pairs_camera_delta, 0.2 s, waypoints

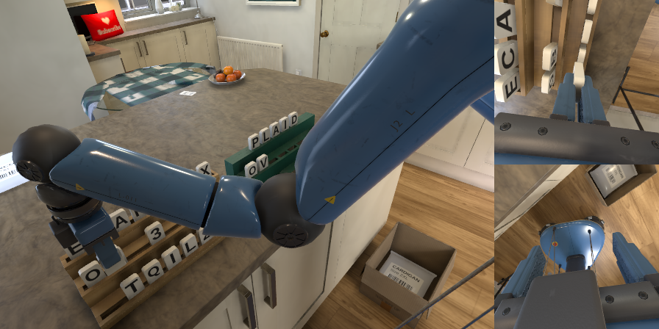R 466 -81 800, 6 79 61, 95 -24 22, 94. L -247 162 499, 3 79 62, 70 42 -58, 11. Base. Camera 549, -8 -81 -57

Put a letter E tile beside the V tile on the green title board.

R: position x=+1 y=+0 z=+1 rotation rx=-0.2 ry=+0.0 rz=+0.1 | L: position x=+75 y=-63 z=+62 rotation rx=+3.5 ry=-2.0 rz=+2.2 grip=-11 | base forward=+0 left=+0 turn_left=+0.0
